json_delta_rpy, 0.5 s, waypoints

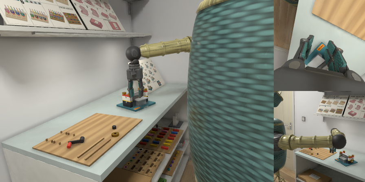R 705 -155 123, -1 1 -100, 86 50 0, 45. Base. Camera -102 480 395, 76 -60 -24, -63 -77 -7

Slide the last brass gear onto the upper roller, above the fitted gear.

{"arm": {"position": {"x": -91.5, "y": 157.5, "z": -23.4}, "rotation": {"roll": -25.5, "pitch": -14.1, "yaw": 20.7}}}
